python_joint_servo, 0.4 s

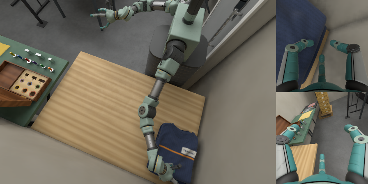R joints 65 21 -65 110 35 -98 -124, 660 -35 1074, 94 12 -31, -16 -64 -75, 130, tips 0 -73 147, 63 36 147, -63 37 147. L joints 27 62 111 56 -51 -81 -123, -162 875 931, -65 29 -70, -59 39 71, 51, tips 0 34 147, 29 -17 146, -29 -17 146. Torso joints 366. Base. Camera 144 711 1822, 6 -32 -94, -96 -29 4
right.servo_j([1.135, 0.362, -1.133, 1.921, 0.611, -1.714, -2.165])
right.gripper.move(0.130)
right.move_thumb(0.000, -0.073, 0.147)
right.move_index(0.063, 0.036, 0.147)
right.move_middle(-0.063, 0.037, 0.147)
left.servo_j([0.463, 1.075, 1.936, 0.982, -0.892, -1.408, -2.149])
left.gripper.move(0.051)
left.move_thumb(0.000, 0.034, 0.147)
left.move_index(0.029, -0.017, 0.146)
left.move_middle(-0.029, -0.017, 0.146)
torso.move(0.366)
base.move(0.000, 0.000, 0.000)

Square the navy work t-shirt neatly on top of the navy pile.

left.servo_j([0.444, 1.073, 1.955, 0.959, -0.899, -1.393, -2.134])
left.move_middle(-0.028, -0.017, 0.146)
